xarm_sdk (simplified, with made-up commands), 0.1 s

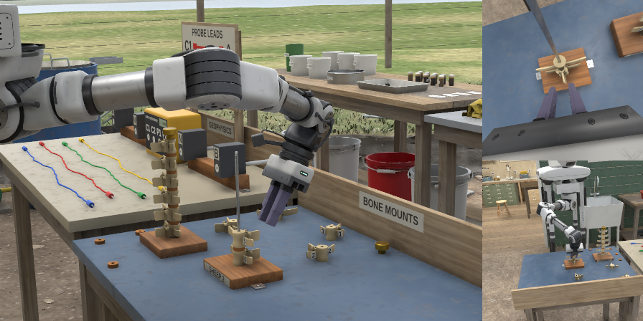R 704 -90 110, -47 5 -88, 12 99 0, 24. Base. Camera -126 -1349 546, 51 83 -21, 85 -53 -3
arm.set_servo_cartesian([704.0, -90.4, 110.0, -179.7, -28.1, 173.1])
arm.set_gripper_position(183)
base.move(0.0, 0.0, 0.0)

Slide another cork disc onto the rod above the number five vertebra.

arm.set_servo_cartesian([715.3, -126.0, 124.8, -179.9, -29.6, 169.7])
arm.set_gripper_position(307)
base.move(-0.1, -0.1, 0.0)
